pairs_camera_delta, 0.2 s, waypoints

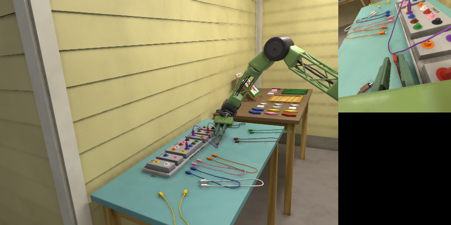R 288 138 1458, -42 71 -57, -85 -7 53, 22. Base. Camera 1400, -8 -96 -26

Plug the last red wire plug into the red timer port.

position x=-7 y=+23 z=-14 rotation rx=+0.0 ry=+0.0 rz=-0.1 | base forward=+0 left=+0 turn_left=+0.0
